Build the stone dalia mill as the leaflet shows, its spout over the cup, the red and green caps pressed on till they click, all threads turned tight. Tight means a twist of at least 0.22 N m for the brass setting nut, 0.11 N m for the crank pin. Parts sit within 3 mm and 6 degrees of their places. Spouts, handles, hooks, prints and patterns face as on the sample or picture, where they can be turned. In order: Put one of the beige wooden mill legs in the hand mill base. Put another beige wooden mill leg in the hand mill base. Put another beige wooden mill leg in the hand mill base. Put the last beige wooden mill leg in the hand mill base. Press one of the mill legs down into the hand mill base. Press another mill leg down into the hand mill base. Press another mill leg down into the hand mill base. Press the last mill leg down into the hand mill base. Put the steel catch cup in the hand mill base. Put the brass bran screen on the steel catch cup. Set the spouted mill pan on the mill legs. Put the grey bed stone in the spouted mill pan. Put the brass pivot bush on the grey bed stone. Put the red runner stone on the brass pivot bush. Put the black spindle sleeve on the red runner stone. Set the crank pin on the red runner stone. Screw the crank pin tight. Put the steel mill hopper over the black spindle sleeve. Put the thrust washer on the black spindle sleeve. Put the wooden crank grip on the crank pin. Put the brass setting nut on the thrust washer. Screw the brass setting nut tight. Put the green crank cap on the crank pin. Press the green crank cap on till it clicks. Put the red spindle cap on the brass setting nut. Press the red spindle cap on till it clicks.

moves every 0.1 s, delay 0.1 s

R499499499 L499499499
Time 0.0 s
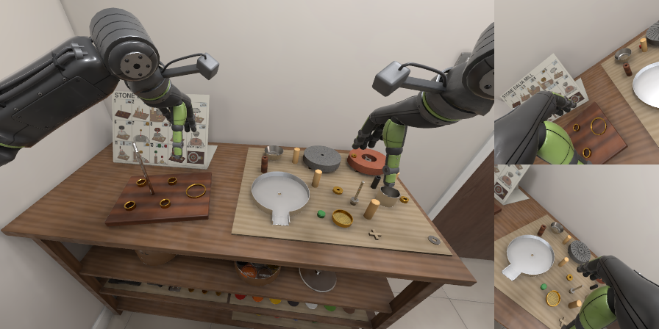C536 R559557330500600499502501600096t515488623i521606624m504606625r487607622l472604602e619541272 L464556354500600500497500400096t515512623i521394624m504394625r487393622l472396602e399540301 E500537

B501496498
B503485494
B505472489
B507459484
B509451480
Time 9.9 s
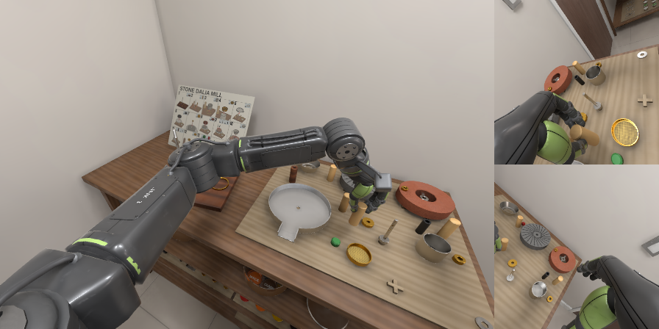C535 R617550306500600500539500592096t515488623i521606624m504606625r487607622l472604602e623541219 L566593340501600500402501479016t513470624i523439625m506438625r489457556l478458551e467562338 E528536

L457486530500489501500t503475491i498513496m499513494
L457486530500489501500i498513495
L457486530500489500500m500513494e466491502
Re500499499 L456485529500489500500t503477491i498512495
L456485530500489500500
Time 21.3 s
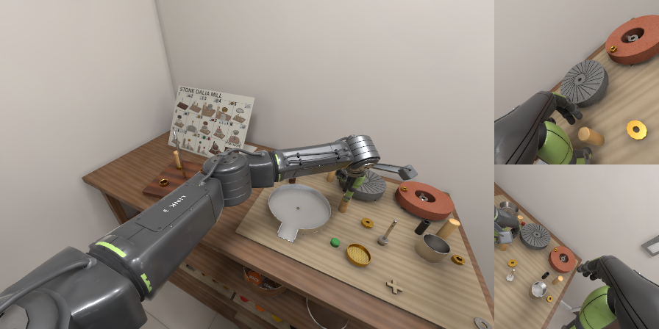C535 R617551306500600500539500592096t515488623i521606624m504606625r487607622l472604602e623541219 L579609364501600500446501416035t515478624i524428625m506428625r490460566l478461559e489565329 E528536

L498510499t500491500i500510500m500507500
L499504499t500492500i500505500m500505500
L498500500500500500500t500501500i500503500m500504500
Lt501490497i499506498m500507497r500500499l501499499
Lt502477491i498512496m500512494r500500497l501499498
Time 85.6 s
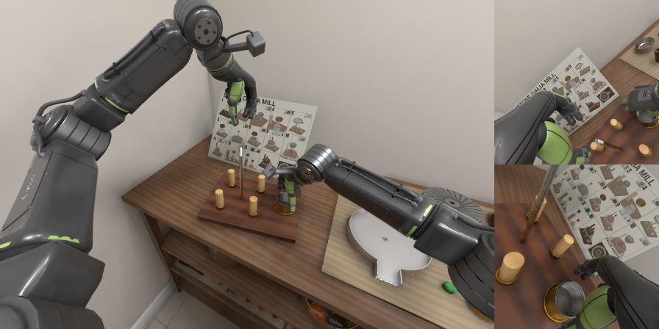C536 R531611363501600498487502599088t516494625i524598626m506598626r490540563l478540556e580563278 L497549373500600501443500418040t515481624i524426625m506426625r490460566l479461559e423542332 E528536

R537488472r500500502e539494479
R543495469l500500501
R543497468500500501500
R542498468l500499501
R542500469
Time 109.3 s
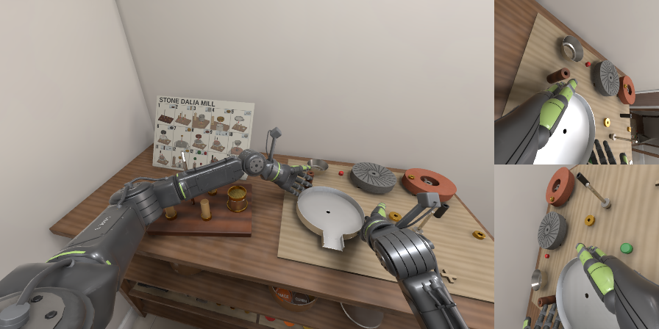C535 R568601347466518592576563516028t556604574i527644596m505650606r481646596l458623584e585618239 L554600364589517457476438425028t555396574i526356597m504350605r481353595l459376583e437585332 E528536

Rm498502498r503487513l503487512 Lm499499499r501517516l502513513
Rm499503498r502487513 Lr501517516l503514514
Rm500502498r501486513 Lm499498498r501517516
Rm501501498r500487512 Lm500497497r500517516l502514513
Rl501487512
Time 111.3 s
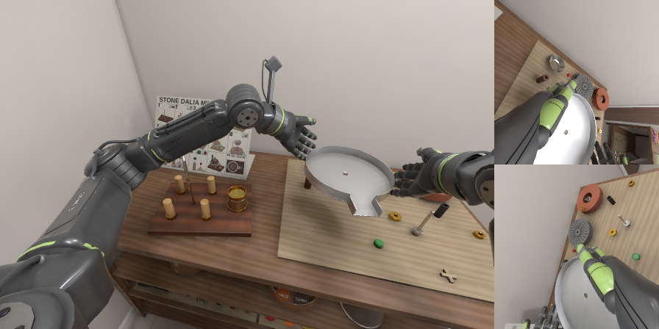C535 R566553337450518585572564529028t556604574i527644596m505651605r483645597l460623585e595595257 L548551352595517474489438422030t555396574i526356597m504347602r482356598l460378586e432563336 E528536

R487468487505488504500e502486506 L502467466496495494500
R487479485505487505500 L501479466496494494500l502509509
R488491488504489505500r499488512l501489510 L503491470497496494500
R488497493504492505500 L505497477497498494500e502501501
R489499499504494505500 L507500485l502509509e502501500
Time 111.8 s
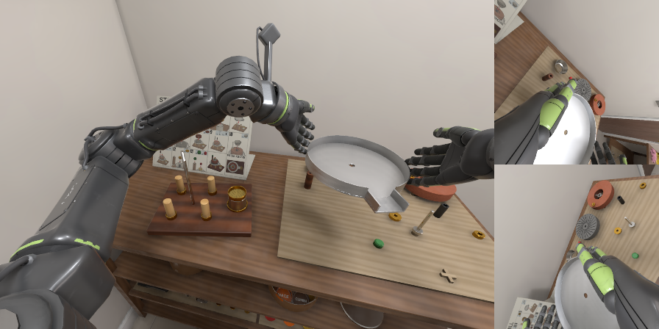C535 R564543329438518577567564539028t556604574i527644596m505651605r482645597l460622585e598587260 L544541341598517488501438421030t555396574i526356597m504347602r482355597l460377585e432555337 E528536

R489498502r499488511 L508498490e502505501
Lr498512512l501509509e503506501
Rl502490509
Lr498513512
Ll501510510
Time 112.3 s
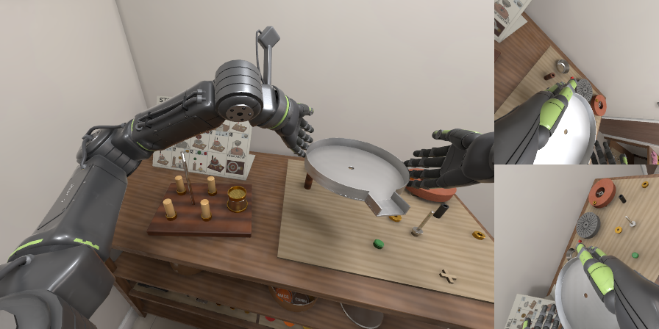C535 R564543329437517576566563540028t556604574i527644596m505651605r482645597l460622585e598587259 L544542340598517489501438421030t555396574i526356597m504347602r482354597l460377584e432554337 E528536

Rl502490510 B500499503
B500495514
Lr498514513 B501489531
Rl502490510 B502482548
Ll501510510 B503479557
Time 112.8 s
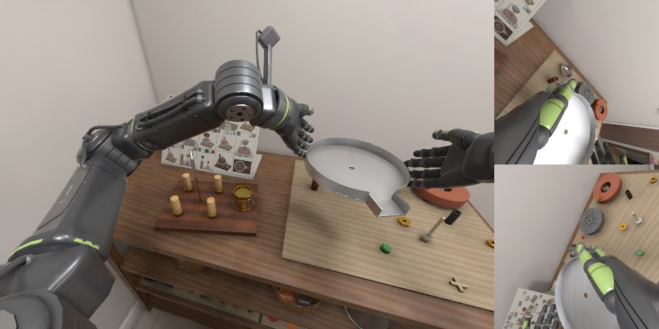C536 R564543329437518576566563540028t556604574i527644596m505651605r482645597l460623585e599587257 L544542340598516489501438421030t555396574i526356597m504347602r482355597l460377585e434554338 E528536

Rr500488512 B503479556
B502483547
Rm500502497 B501489530
Rm499502496r499487512 B501496512
Rm499503496 Ll501511510
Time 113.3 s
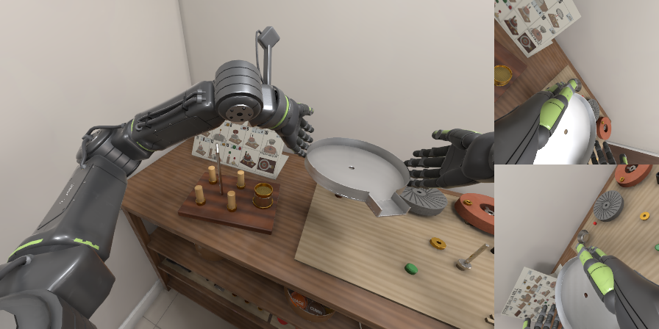C535 R564543329437517576566564540028t556604574i527644596m505651605r483645597l460623585e598587260 L544542341598517489501438421030t555396574i526356597m504347602r482355597l460377585e431554337 E528536

Rm499503495 B500501500
Rm499503495r499487512 Lr499514513 B500500503
Rm499503494l502490509 Ll502510510 B500498504
Rm500503496 B500498505
B500498506
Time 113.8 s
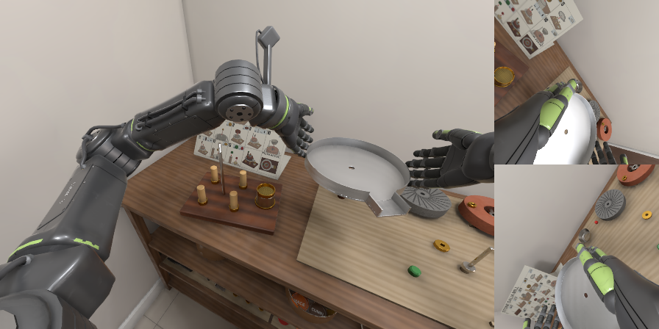C535 R564543329437518576566563540029t556604574i527644596m504653603r483645597l460623585e598587259 L544542340598517489501438421030t555396574i526356597m504347602r483355597l460377585e432554337 E528536

Rm501500500 Lr498514513 B500497507
B500497508
Rm500499501 B500497509
Rl501490510 Lr498514514 B500496509
Rr498487512 B500496510
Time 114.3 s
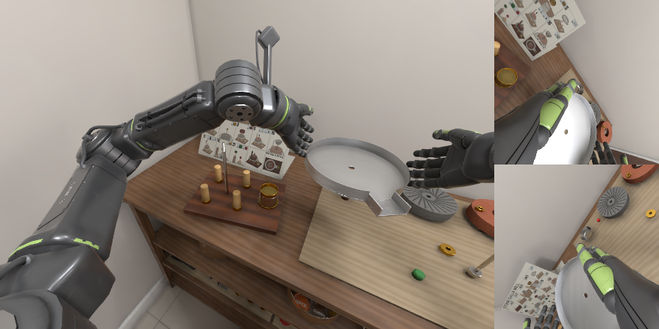C535 R564543329437518576566563540029t556604574i527644596m505653602r483645597l460622585e598587259 L544542341598517489501438421030t555396574i526356597m504347602r483355597l460377585e432554337 E528536

B501496512
B501496513
Rl502490509 Lr498515514 B500495513
Ll501511509 B500495513
Rr499487513 Lr498516514 B501495514
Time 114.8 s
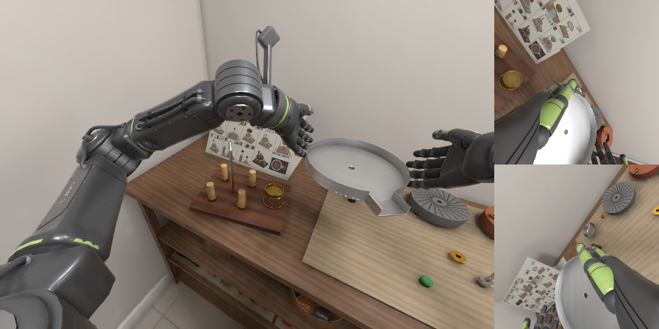C535 R564543329437518576566563540029t556604574i527644596m504653602r482645597l460622585e598587259 L544542341598517489501438421030t555396574i526356597m504347602r483355598l461377586e432554337 E528536

B501494515
Rl502490510 Lr498515513l500511510 B500494516
Lr498513511 B500494516
Rr499487512 B501494516
B501494517
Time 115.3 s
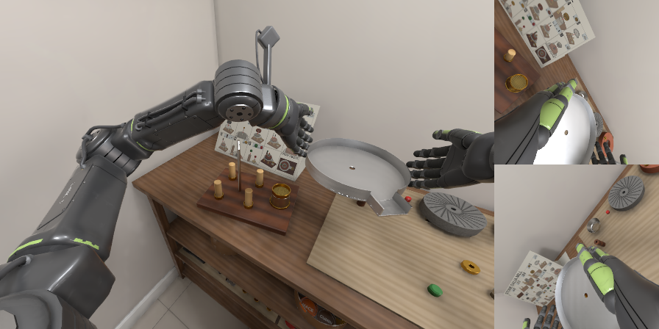C535 R564543329437518576566563540029t556604574i527644596m504653602r482646597l460623585e598587259 L544542341598517489502438421030t555396574i526356597m504347602r482356598l460379586e432554337 E528536

Lr498512511l501510509 B500494518
Rr500486513 Lr498513511 B500494518
Ll501509509 B501493518
B501493518
Rr499486513 Lr498512511 B501493518
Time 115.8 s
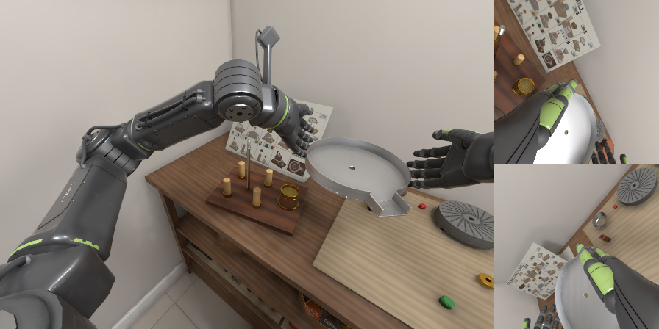C535 R564543329437518576566563540029t556604574i527644596m504653602r483645597l460623585e598587259 L544542341598517489501438421030t555396574i526356597m504347602r482356598l459378586e433554337 E528536

Ll502509509 B500494518
Lr499512512 B500494518
Ll502509509 B501494518
Lr499514514 B501493518
Rr498486513 Lr499513513 B501493518
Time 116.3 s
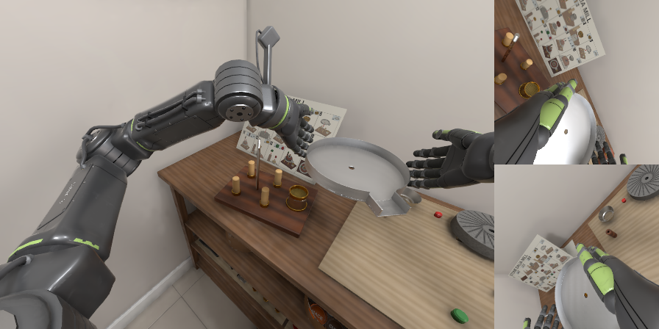C535 R564543329437517576566563540029t556604574i527644596m504653602r483645597l460623585e598587259 L544541340598517488501438421030t555396574i526356597m504347602r482355597l460377585e433554337 E528536

B500494517
B500494517
Rl501490510 Lr498513513 B501494517
B501494517
Lr498513512 B501494516
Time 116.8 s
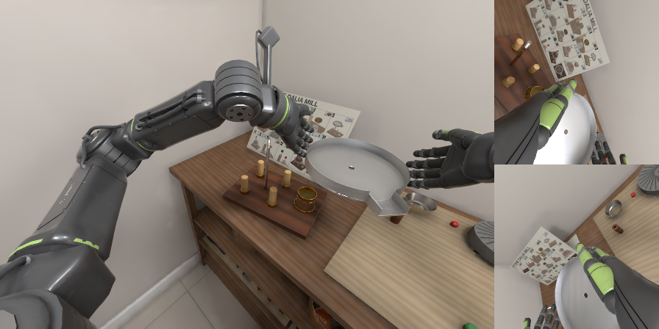C535 R564543329437517576566563540029t556604574i527644596m504653602r482645597l460623585e598587259 L544542341598517489501438421030t555396574i526356597m504347602r482354597l460377585e432554337 E528536

Lr498514513 B500494515
Rl502490509 B500495514
B500495514
B501495514
Rr499486514 Ll501510510 B501495513
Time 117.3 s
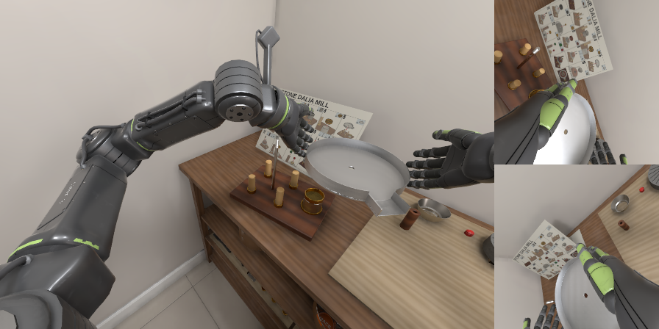C535 R564543329437518576566563540029t556604574i527644596m504653602r482645597l460622585e598587259 L544542341598517489501438421030t555396574i526356597m504347602r482355597l460377585e432554337 E528536

B500496511
B500496511
Rr499487512 Ll501510509 B500496510
Rr499487513 B500497509
Rl502491509 B500497508
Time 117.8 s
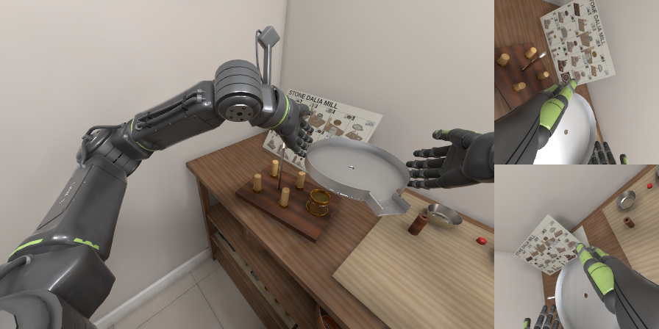C535 R564543329437518576566563540029t556604574i527644596m504653602r482645598l460622585e598587259 L544542341598517489501438421030t555396574i526356597m504347602r482355597l460377585e432554337 E528536

Rr499487512 B501497508
Lr499514512l501510509 B501497507
B500498505
Lr499514512l501510510 B500499504
Rr500486513 Lr499514512l501510509 B500499503
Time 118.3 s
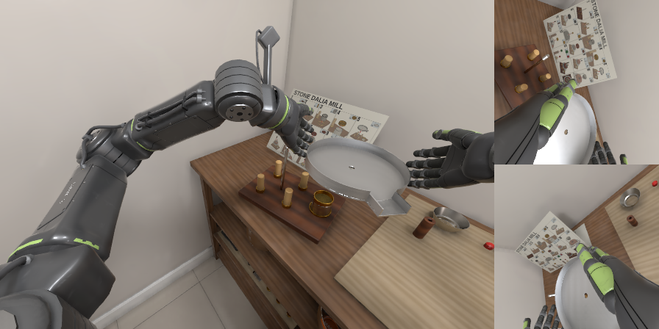C535 R564543329437517576566563540029t556604574i527644596m504653602r482645597l460623585e598587259 L544542341598517489502438421030t555396574i526356597m504347602r482356597l460378585e432554337 E528536

Rr500485513 Lr498514512 B500499503
Rr499485513 Ll501510509
Lr498513512 B500499504
Ll501509509 B501495514
B501489531
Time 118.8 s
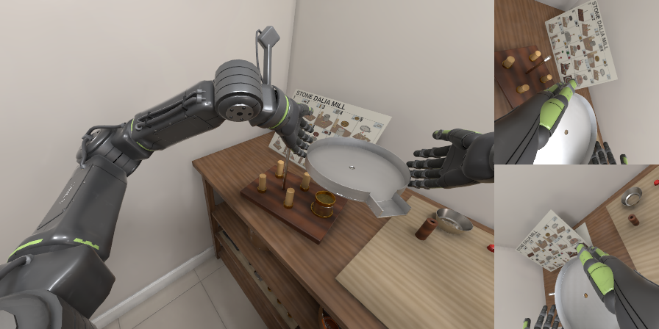C535 R564543329437518576566563540029t556604574i527644596m504653602r483645597l460623585e599587259 L544542340598517489501438421030t555396574i526356597m504347602r483356597l460378585e432554337 E528536

Rr498485513 Lr498513513 B502483547
B503478559
Rr498485514 Lr498515514l502510510 B503475566
Rl501491509 Lr498515514 B503475568
B503477565
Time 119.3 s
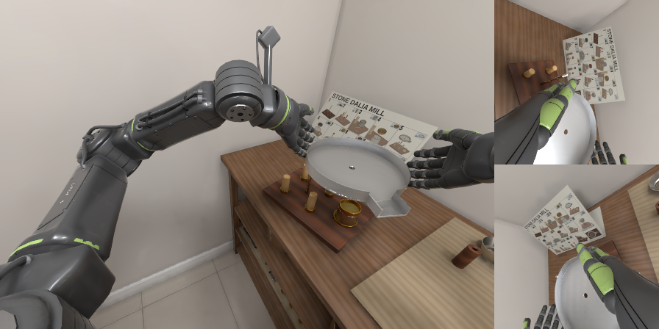C535 R564543329437517576566564540029t556604574i527644596m504653602r483645597l460623585e598587257 L544542341598517489501438421030t555396574i526356597m504347602r482355597l460377585e434554339 E528536

B503480557
B502484544
B501490527
B500496511
hold
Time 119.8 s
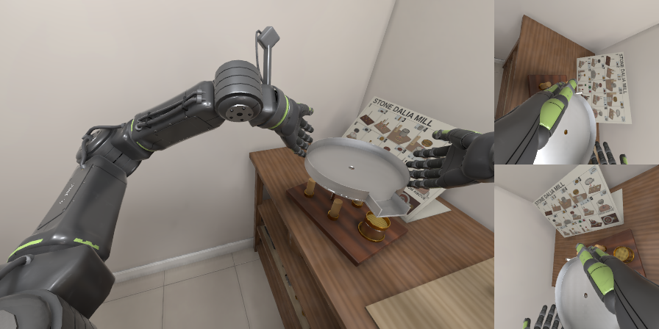C535 R564543329437517576566564540029t556604574i527644596m504653602r482645597l460623585e598587259 L544542341598517489502438421030t555396574i526356597m504347602r482355597l460377585e431554337 E528536

Rl502491509
hold
hold
hold
R493497506504496505500 L511497495497502494500
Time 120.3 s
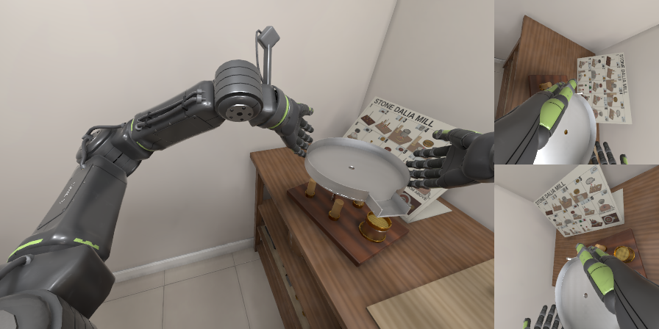C535 R564543329437518576566563540029t556604574i527644596m504653602r482645597l460623585e598587259 L544542341598517489501438421030t555396574i526356597m504347602r482355597l460377585e432554337 E528536

R497497512504494505500 L513497500497500494500
R502497523503491505500l502491509 L517496508497497494500r498514513
R507497533503488505500 L522496514498495494500
R510497542503486506500l503491508 L527497521498492494500
R512497546503485506500 L530497525498490493500
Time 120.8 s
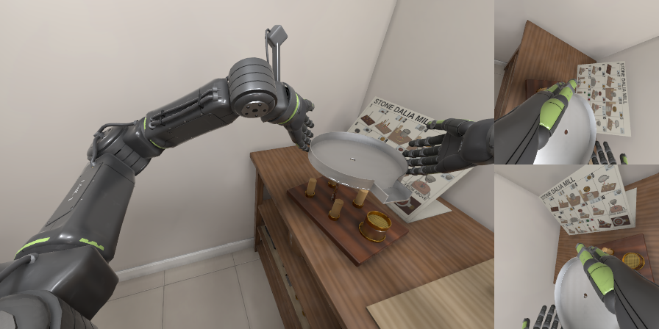C535 R570543339430518569562563547029t556604574i527644596m504653602r482645598l460622586e599586260 L548541349599517498509438422030t555396574i526356597m504347602r482356598l460378586e437554338 E528536

R512497548503484505500 L531497526498490493500r498514512l501509508
R510497547504484505500e496474514 L530498525499490493500
R507500541504486505500l502491509e495474513 L528502521499491493500r498513512e534517503
R504503534503488505500r499485514e490477514 L525505516499493492500e534527499
R496505522 L520508508499497492500e524527499
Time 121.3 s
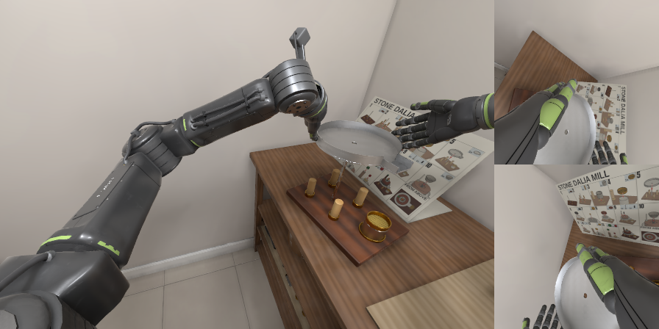C536 R583545363415518550549563561029t556604574i527644596m504653602r482644598l461622586e597570266 L559543366596516521526438426030t555396574i526356597m504347602r482355597l460378586e454557339 E528536

R490505511502495506500r499486513l502492508 L514506501499500493500l501509509e514522498
R486501503 L510501496r499514513e507514499
Le506510499
R486497500r498486513l501492508 L510497494l502508509
hold
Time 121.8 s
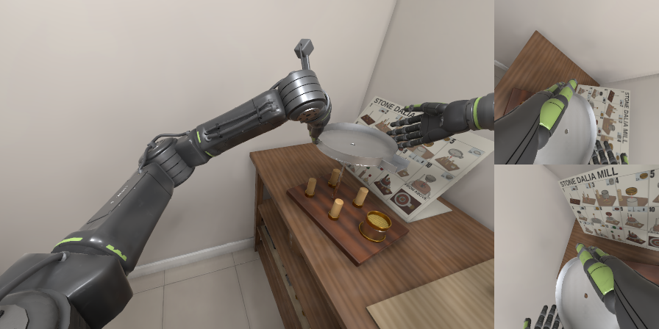C536 R584547365414518548548562562029t556604574i527644596m504653602r483645598l461623585e596570267 L560546368596516524528438427030t555396574i526356597m504347602r482355597l460377585e457561339 E528536

L510497495500503493500
hold
L510496494l502512511
hold
R486496500l502492508 L510497494l501511510
R486498502501497505500 L509499496l501509508
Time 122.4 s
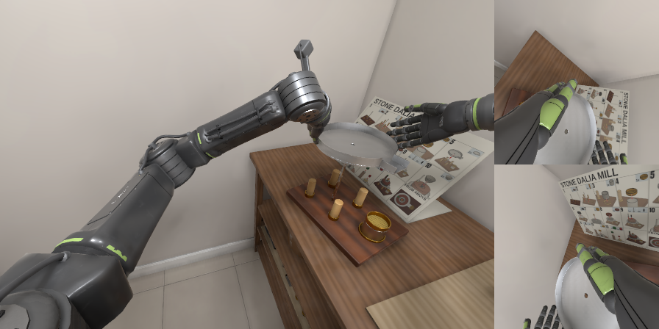C536 R584548366414518548548562562029t556604574i527644596m504653602r482645597l460623585e596570267 L560546368596515524528438427030t555396574i526356597m504347602r483356598l460378587e457562338 E528536

R485501503 L508502498l501508507e502514499
R485502503r498486513 L508504497499503493500l502507506e504519498
R486503501 L509504495e507521497
R487502500 L510502494e506518497
R487502500 L510503494r498513512l501507506e506517497
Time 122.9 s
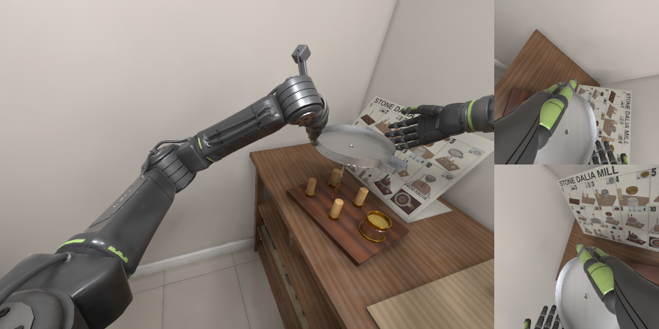C536 R584550367414518548548562562029t556604574i527644596m504653602r482645598l460623585e596571267 L560549369596515524528437427030t555396574i526356597m504347602r483356598l461378586e458566338 E528536

R487499500501497506500 Le504512498
Ll501506507
Lr498513512l501506506
Rr499486512 Ll501506507
Lr498513512l501507507
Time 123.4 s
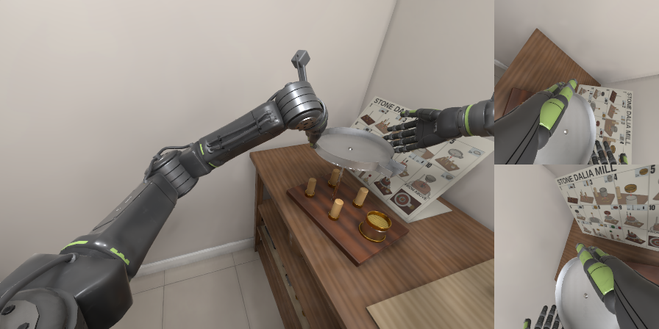C536 R584552367414518548548563561029t556604574i527644596m504653602r482645598l460623585e596572267 L560550369596515524528437427030t555396574i526356597m504347602r483355597l460377585e458568338 E528536

hold
Rr499486512
R487499500r499485513l502493507 L509499494
R487503500 L509504494e503515497
R487511500 L509512494e504524495
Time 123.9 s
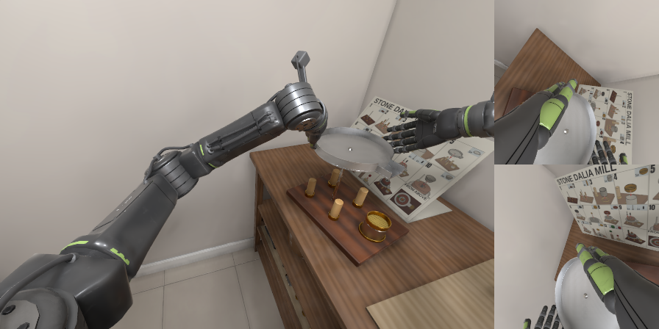C536 R584553367414518548548563561029t556604574i527644596m504653602r482644598l460622586e596573267 L560552369596515524528437427030t555396574i526356597m504347602r483355597l460377585e458570337 E528536

R487520500 L509520494e507536491
R487528500r499485513 L510526494e509544487
R487529500 L510529494l501507507e509546484
R487530500 L510529493e508545481
R486529500r499485514l502494507 L509529493e504538482
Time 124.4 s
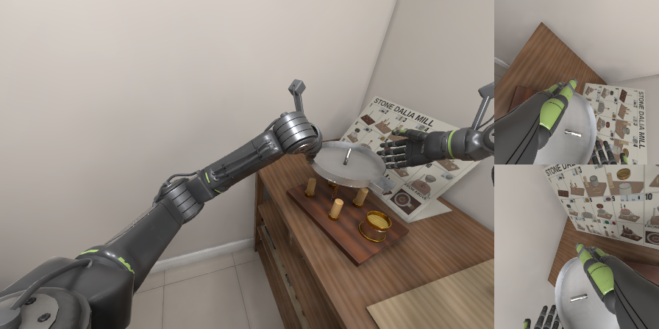C536 R584568367414518548548562561029t556604574i527644596m504653602r483644598l460622586e595583263 L560567369596515524528437427030t555396574i526356597m504347602r483355597l460377585e460588332 E528536

R486527500 L509527494e501531484
R487525500 L510525494r497514513e502530483
R487519500r498486513 L510518494e504525485
R487512500l502492508 L510511494e502517489
R486507500 L509506494499504493500
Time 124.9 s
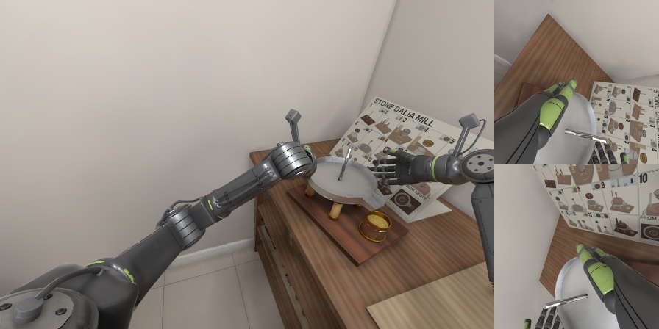C536 R584582367414518548548562562029t556604574i527644596m504653602r483645598l460623585e594591261 L560580369596515524528437427030t555396574i526356597m504347602r482355597l460377585e460600326 E528536

R486504501 L509504494
R487504501r498487513l501494506 L510503494
R487502500 L510501494
R488501500l501493506 L509500494r498514514
R489501500500498506500r498488512l501493507 L508501495499502494500
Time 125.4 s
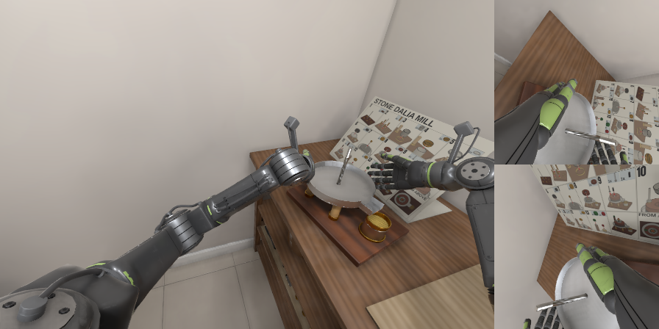C535 R584585367414518548548562562029t556604574i527644596m504653602r483645598l461623585e593592260 L560583369596514523527437427030t555396574i526356597m504347602r483355597l461378585e459601325 E528536

R489501500r498488512 Lr497515514
Rr497487512l500493507 Lr496513512
Lr496513512
Rr496488511 Ll499505505
Rr496487511 Lr495513511
R490500500500497505500 L508500496499503495500
R492499500500498504500l499494506 L506500497499502496500l499504504
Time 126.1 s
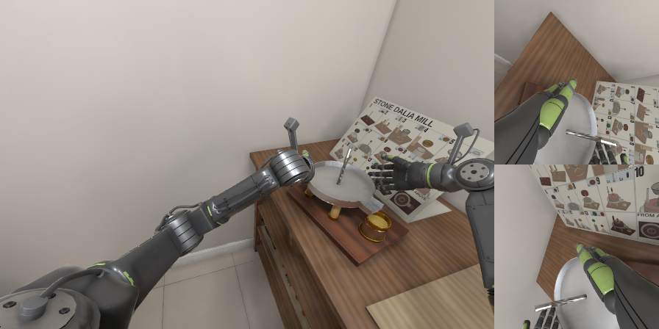C535 R584585367415518549549562562029t556604574i527644596m504653602r484644599l461622586e594592260 L560583370596515525528438427030t555396574i526356597m504347602r483356599l461378587e459601325 E528536

R494499499499499504500r496489510 L504500497499502497500r495512510
R496499499499499503500l499496504 L502500498499502497500l499502503
R498498498r496491508 L501500498499501497500l499502502
R499497498500499503500 L500499498r496510508l500502502
R499493498 L500494497r496509507l500501501
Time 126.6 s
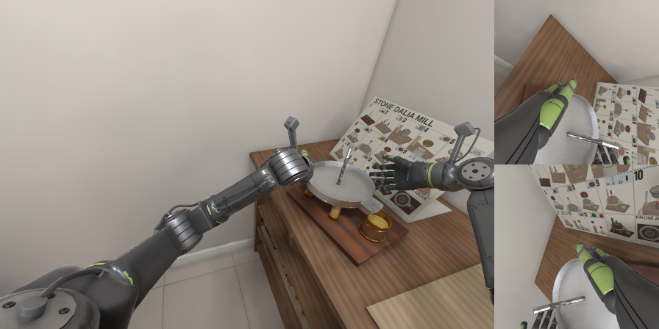C536 R585585367415520549549562561029t556604574i527644596m504653602r482640602l460618590e594592260 L559584370595516525530439427030t555396574i526356597m504347602r482360602l460381590e458601325 E528536

R499486498 L500487497r497507506l501499499
R499477497r499494505l501499501 L500478497r498505505l501498497
R500469497r500495504l501500500 L499469497r499504504
R502465498l501504496 L497465498r500504503l500497496e505482510
R507466499r503507494l500505495 L493467500r503493494l499496495
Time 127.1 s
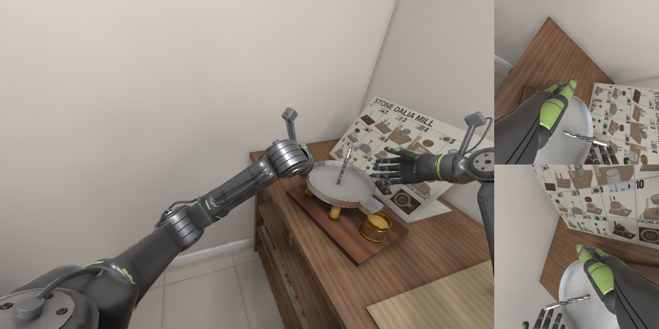C535 R586577366414518548548562562029t556604574i527644596m504653602r479635607l460617591e595588261 L558576370596515524528437427030t555396574i526356597m504347602r478365607l461382591e460598326 E528536

R507475499r503510491l499505495 L492476501500500500500r504491492
R503488499 L495489500r504492493
Lr502496496l499497496
Rr500502498 L500499499
Rr500501499
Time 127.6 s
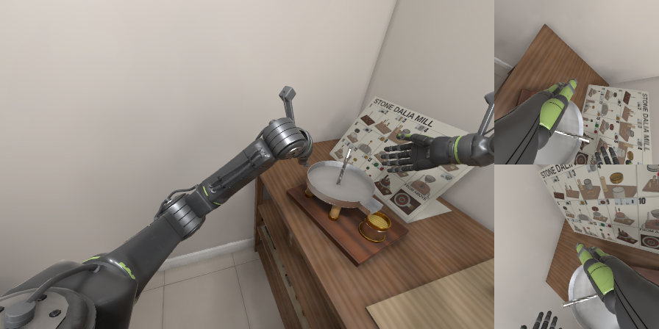C535 R588567366414518548547563562029t556604574i527644596m504653602r482645598l460623585e596581264 L556567370596515524528437427030t555396574i526356597m504347602r482355598l461381589e460593330 E528536

L500499496
L501501491
L504504482
R500499498 L508506471
L510508464
L511509462e520521484
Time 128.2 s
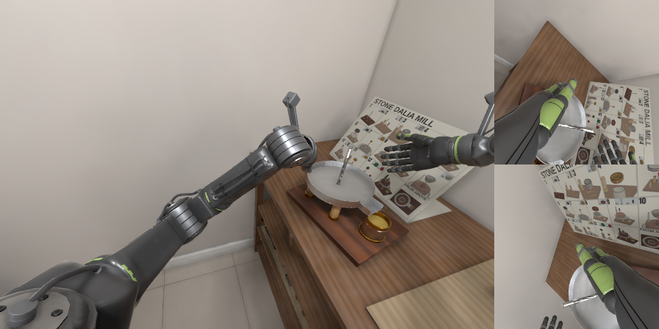C535 R588568366414518548547563562029t556604574i527644596m504653602r482645598l460623585e596581263 L558569363596515524528437427030t555396574i526356597m504347602r482355598l461380589e462596328 E528536

L509507468e521522482
L506505478
L502502488
L500500495
hold
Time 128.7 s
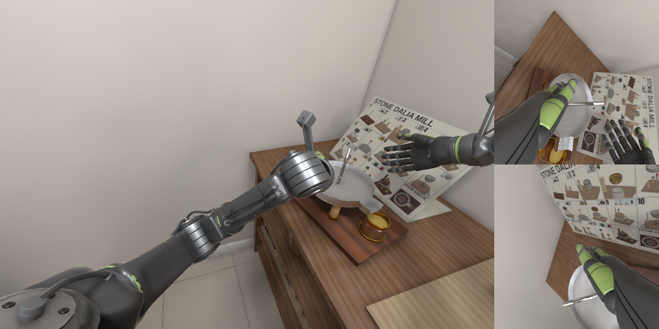C535 R588567366414518548547563562029t556604574i527644596m504653602r482645597l460623585e596581264 L561572349596515524528437427030t555396574i526356597m504347602r482355598l461380589e469603322 E528536

hold
hold
B499499497
B496494487
B492487472
B487480457
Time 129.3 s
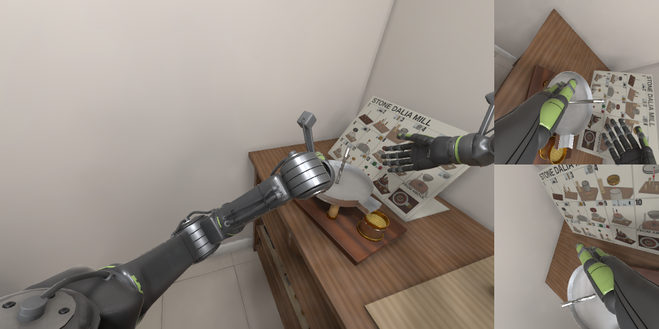C536 R588567366414518548548563561029t556604574i527644596m504653602r482645598l460623585e598581260 L561572349596514524527437428030t555396574i526356597m504347602r482355598l461380589e472603320 E528536

B483475445
B479471436
B477468431
B476467427
B477468428
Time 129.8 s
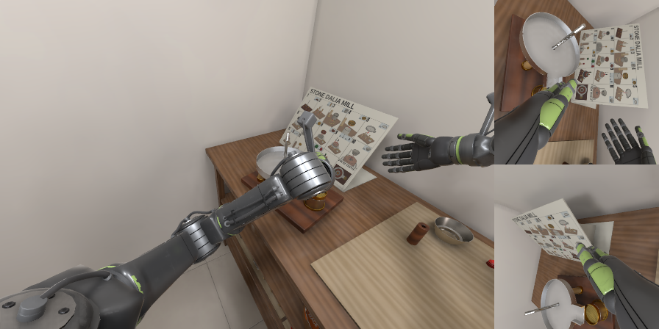C536 R588567366414518548547563562029t556604574i527644596m504653602r482645597l460623585e598581258 L561572349596515524528437427030t555396574i526356597m504347602r482355598l461380589e473603320 E528536

B478469430
B480471436
B482475444
B486480456
B491486470
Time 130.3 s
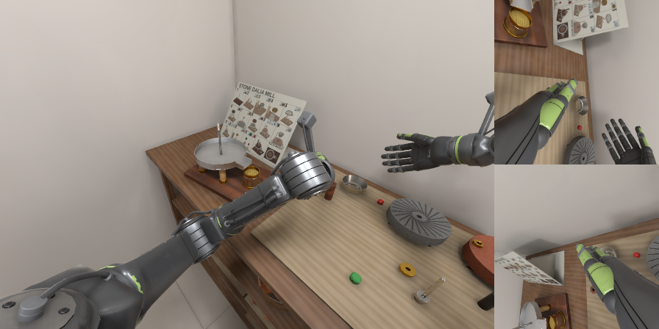C535 R588567366414517548547563562029t556604574i527644596m504653602r482645597l460623585e596581264 L561572349596515524528437427030t555396574i526356597m504347602r482355598l461380589e469603322 E528536

R496499502 B495493485
hold
hold
hold
hold
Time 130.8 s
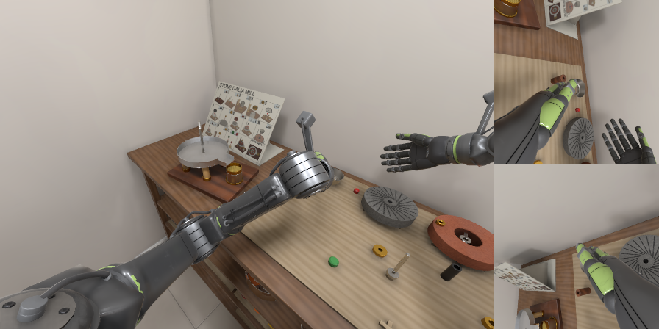C535 R588567367414518548548563562029t556604574i527644596m504653602r482645597l460623585e596581264 L561572350596515524528437427030t555396574i526356597m504347602r482355598l461380589e469603322 E528536

hold
hold
L499499499
hold
hold
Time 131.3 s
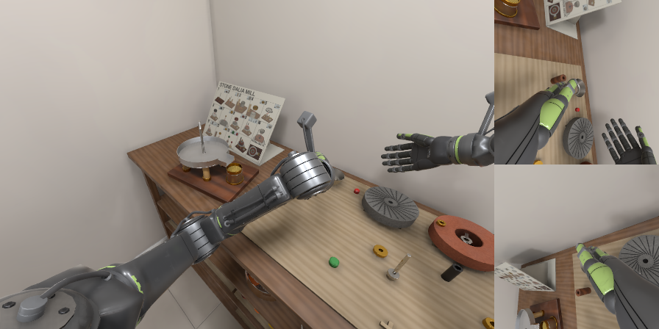C535 R588567366414518548547563562029t556604574i527644596m504653602r482645597l460623585e596581264 L561572349596515524528437427030t555396574i526356597m504347602r482355598l461380589e469603322 E528536

R500499499 L500499499
R503501497500501500500 L505501501500501500500
R508505496500502500500 L512503503500502500500
R517511493500503500500 L525508507500503500500
R525516490500504500500 L536512510500504500500
